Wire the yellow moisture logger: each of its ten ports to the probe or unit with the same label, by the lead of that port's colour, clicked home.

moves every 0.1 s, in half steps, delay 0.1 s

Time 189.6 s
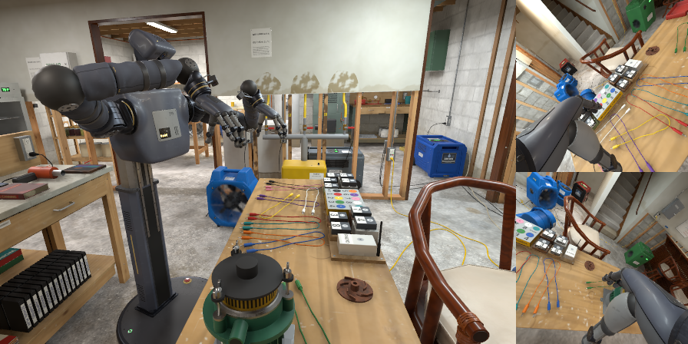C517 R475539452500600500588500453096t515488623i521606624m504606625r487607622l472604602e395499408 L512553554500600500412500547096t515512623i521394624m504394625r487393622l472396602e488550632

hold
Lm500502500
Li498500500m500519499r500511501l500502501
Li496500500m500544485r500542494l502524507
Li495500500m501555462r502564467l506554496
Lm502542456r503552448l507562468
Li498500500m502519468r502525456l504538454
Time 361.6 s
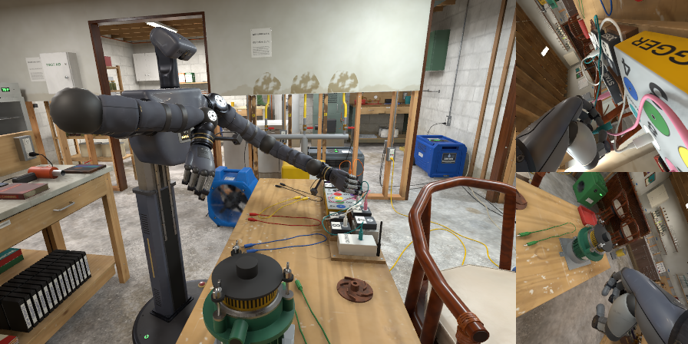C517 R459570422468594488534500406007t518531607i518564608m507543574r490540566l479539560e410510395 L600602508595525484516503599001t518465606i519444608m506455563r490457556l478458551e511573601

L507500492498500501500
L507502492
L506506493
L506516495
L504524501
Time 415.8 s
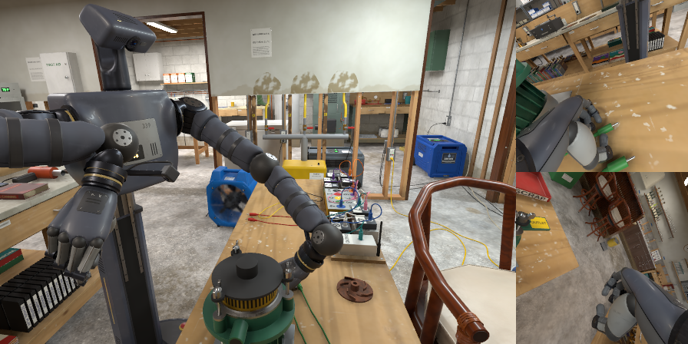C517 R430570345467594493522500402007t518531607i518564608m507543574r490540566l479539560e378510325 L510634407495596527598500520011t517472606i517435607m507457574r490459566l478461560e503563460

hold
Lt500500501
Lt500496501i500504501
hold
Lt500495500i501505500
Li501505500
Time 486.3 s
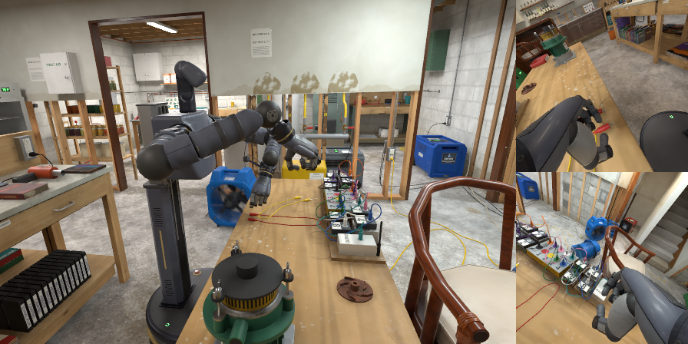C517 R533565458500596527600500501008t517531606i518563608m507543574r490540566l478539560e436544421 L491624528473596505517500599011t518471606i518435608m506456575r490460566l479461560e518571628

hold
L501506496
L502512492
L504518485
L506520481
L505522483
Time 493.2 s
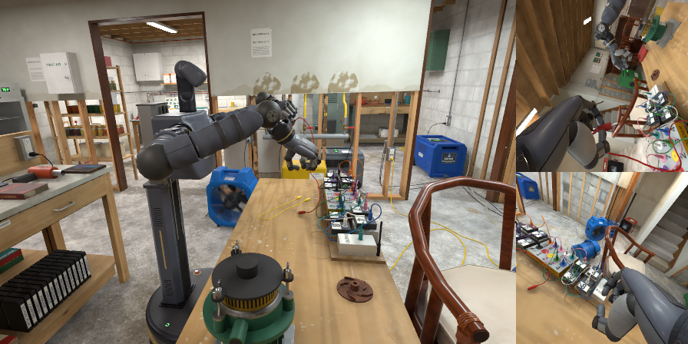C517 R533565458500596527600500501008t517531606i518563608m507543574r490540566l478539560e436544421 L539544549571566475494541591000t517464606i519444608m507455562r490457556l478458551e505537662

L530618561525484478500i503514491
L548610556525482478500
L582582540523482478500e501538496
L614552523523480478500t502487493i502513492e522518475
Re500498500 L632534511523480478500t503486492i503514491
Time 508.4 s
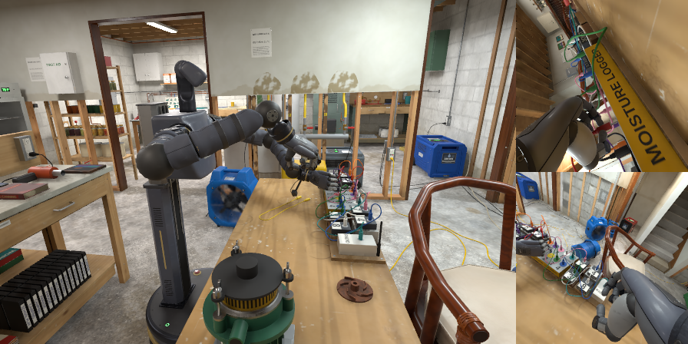C517 R533565458500596527600500501008t517531606i518563608m507543574r490540566l478539560e436544421 L588611543595525518481502598001t518466606i519444608m507455563r490457556l478458551e516574632

L500508500
L500510500
hold
L499506502t501491496i501508496
Lt502489495i502510495
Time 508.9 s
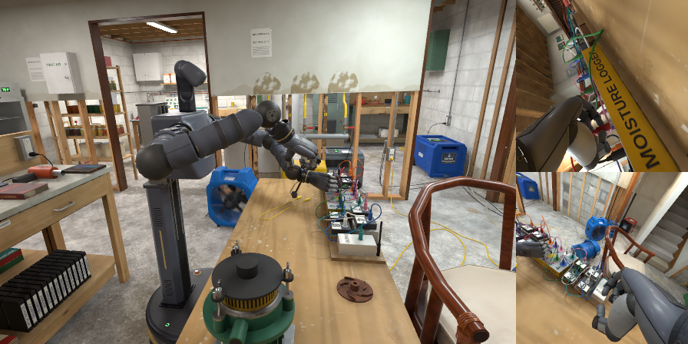C517 R533565458500596527600500501008t517531606i518563608m507543574r490540566l478539560e436544421 L588612543595524517481503598001t517466606i519444608m507455563r490457556l478458551e515575632

Lt502488494i502511494
L501506502t503484491i503515491
L501508504t504477485i505521484m500500501r500501501l500500501
L503512505t505474482i506523481
L502520507502500501500i505524481
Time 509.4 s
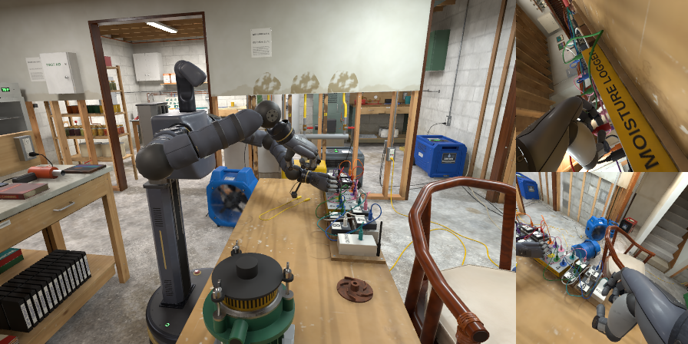C517 R533565458500596527600500501008t517531606i518563608m507543574r490540566l478539560e436544421 L588613543595524517481503598000t516464605i519444607m507455563r490457556l478458551e515576632

L500526508i506524481r500499499e500504500
L500528506m500500499l500500499
L500534506
L500536508
L500536508
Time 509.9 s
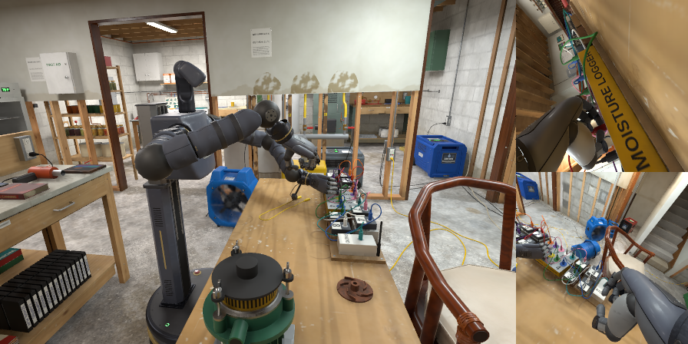C517 R532565458500596527600500501008t517531606i518563608m507543574r490540566l478539560e436545421 L588615544596523517482503598000t514463605i519444608m507455563r490457556l478458551e515576631

hold
L502530507
L503518505
L503506503
L503504503
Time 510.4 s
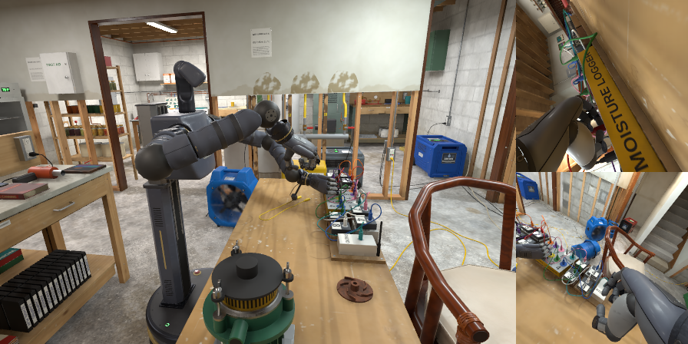C517 R532565458500596527600500501008t517531606i518563608m507543574r490540566l478539560e436545421 L588615543595524517482503598000t513463605i519444608m507455562r490457556l478458551e515577631

hold
hold
L501502502t507475483i506525481
L500500500t506481488i504519486m500501503r500501502l501500501
Lt504494497i501505496m500501506r500503506l501502505
L500498500t503504501i499495500m500501510r500503509l501503506
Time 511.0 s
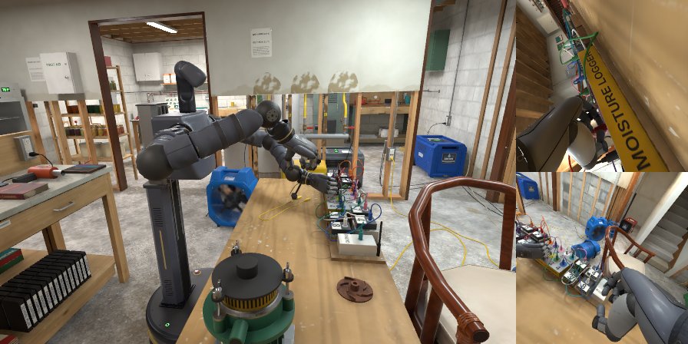C517 R533565458500596527600500501008t517531606i518563608m507543574r490540566l478539560e436545421 L588615543595525517481502598000t514463605i519444608m507455563r490457556l478458551e515576632

L500490500502500501500t503506502i499493500m499500509l500501505
L500480500t503505501i499493500m499500505l500500502
L499476502501500502500t502504501i500496500m500500502r500500502l501500502
L499476502t500501500i500499500m500500501l501501502
L500484500502500501500t500499500i500501500l500500502
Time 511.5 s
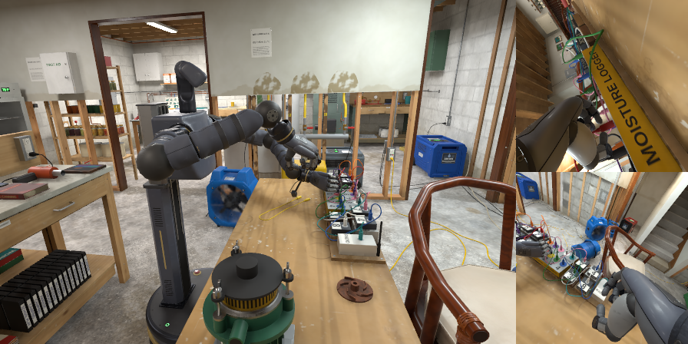C517 R533565458500596527600500501008t517531606i518563608m507543574r490540566l478539560e436545421 L588611544595526518482501598008t518470607i518436608m506456573r490460565l478461557e516573632

Ll500500502
hold
hold
Lt499497500i500504500
Lt499496500i500505500
Li501505500
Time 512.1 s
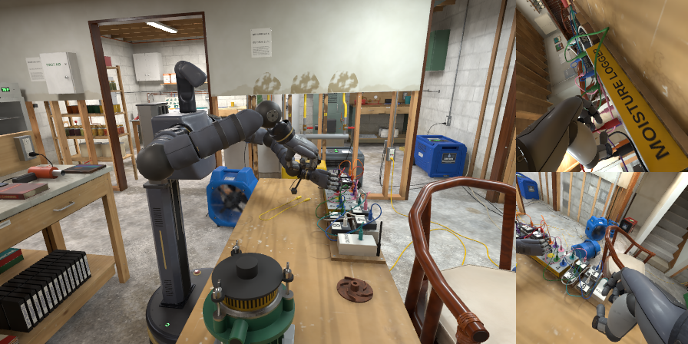C517 R533565458500596527600500501008t517531606i518563608m507543574r490540566l478539560e436545421 L588609543595526518482500598006t518468607i518437608m506457574r490460566l479461560e516572632

Lt500497500i501505500
Li500505500
Li500505500
Lt500498500i500505500
Lt500497499i500501499
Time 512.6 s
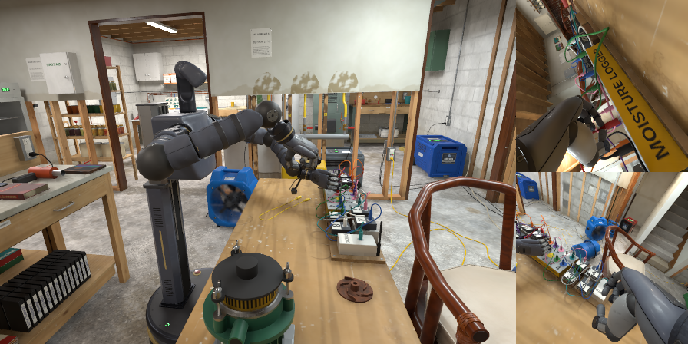C517 R533565458500596527600500501008t517531606i518563608m507543574r490540566l478539560e436545421 L588609543595526518482500598000t517464607i519445608m506456574r490460566l479461560e516572632

Lt501496497i501505497l500500499
Lt502484490i503516489m500500497r500499498l500500498
Lt504476483i506523482r500500497l501500497
Lt504475481i506524480m500500497
Lm500500497r500500497l501499497
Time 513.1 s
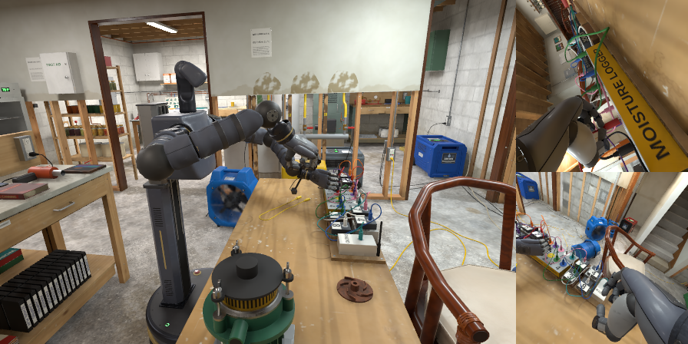C517 R533565458500596527600500501008t517531606i518563608m507543574r490540566l478539560e436545421 L588609543595526518482500598000t518462606i519447608m506456572r490459564l479461558e516572632

Lt504475481i506524480m500500497r500500497
Lm500500497l500500498
Lt504475480m500500497r500500497l500500498
hold
Lt504474480i506525479m500500497r500499497l500499498
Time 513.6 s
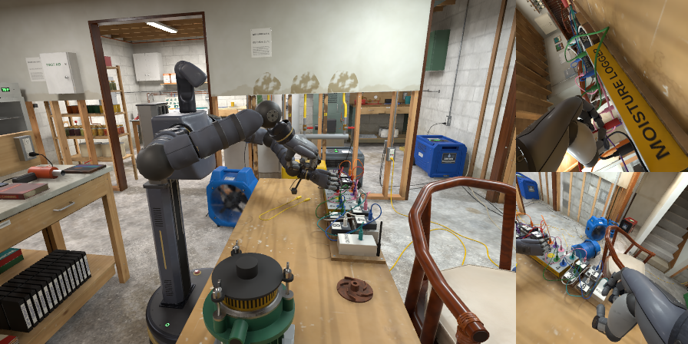C517 R533565458500596527600500501008t517531606i518563608m507543574r490540566l478539560e436545421 L588609543595526518482500598000t517461606i519448608m506456568r490460560l479461554e516572632

hold
L499506502m500500497l500499498
L499514504t505474479i507525478m500499498r499499498
L499522504
L498532506e496510501
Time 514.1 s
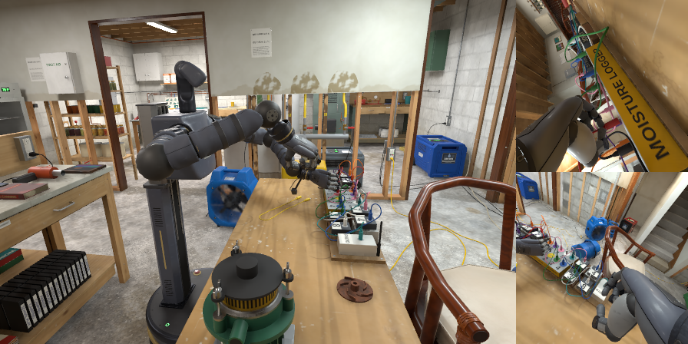C517 R533565458500596527600500501008t517531606i518563608m507543574r490540566l478539560e436545421 L588609544595525518482500598000t517461606i519447608m506456564r490459557l478459552e516572632

L496538505r500498499l500499499e496510499
L498542508
L500536506
L500532506
L501520504
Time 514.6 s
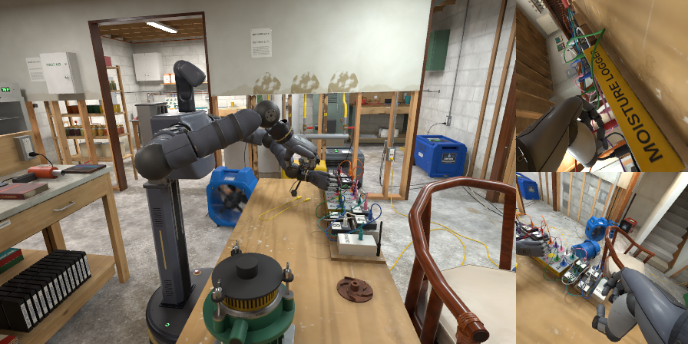C517 R532565458500596527600499501008t517531606i518563608m507543574r490540566l478539560e436544421 L588611544596524517482501598000t516460606i519447609m506455563r490457555l478458551e516573632

L502508501
L502504501
hold
hold
Rt500498500i500503500 L500502500
L500498500t504481486i504519485m500500502r500501502l500501501
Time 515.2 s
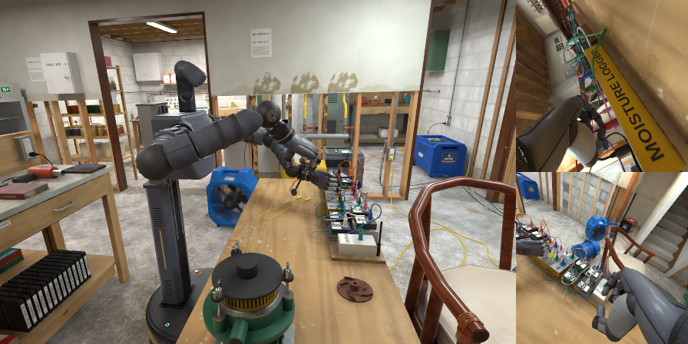C517 R533565458500596527600500501008t517531606i518563608m507543574r490540566l478539560e436544421 L588611544595526518482500598000t516461606i519447608m506455563r490457555l478458550e516573632

L496494499t502495496i501503495m500500504r500502506l501501503
L492486500t501506500i499491499m500501509r500501506l501502508
L480464498t501509501i499489499m500501508r500502508l501502505
L467440499499500502500t500511502i499489500
R498500501 L455426512497498510500t500505501i499496501m500500502l500500502e506444529
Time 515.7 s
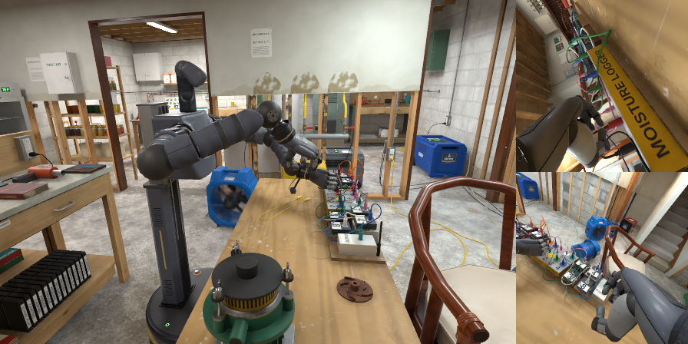C517 R533565458500596527600500501011t517529606i518566608m507543574r490540566l478539560e436544421 L585605543595526518482500598004t518467607i518438607m506457572r490459564l479461557e517569634

R499502504 L446416528496494520500t500501499m500500502l500500502
R502500509500502500500 L440410556492492533500r500500501
R501498519500504500500 L438406578490490543500i500501500l500500501
R503498549500508500500 L440406593488488549500
R505498576500514500500 L447408603487488551500
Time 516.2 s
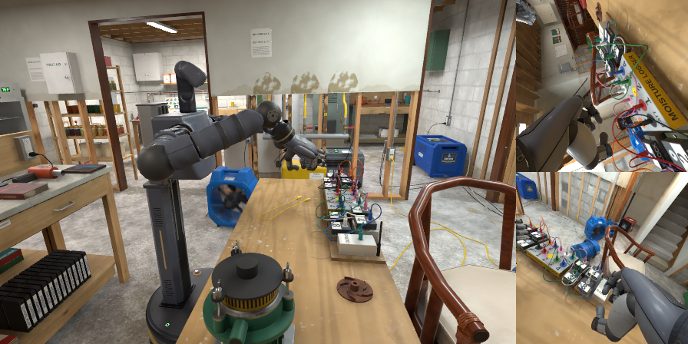C517 R533565460500596527600500499011t517529606i518566608m507543574r490540566l478539560e436545422 L570585554585548520477501597008t518470606i518436608m506457574r490460566l478461559e515552647

R509500598500520500500 L458418609487488551500e438432590
R511504613500524500500 L466430611485488552500
R510514617500524500500 L474452613483488551500
R511526620500524500500e584482535 L479472617481488551500
R511548620500524500500 L486486619481488551500
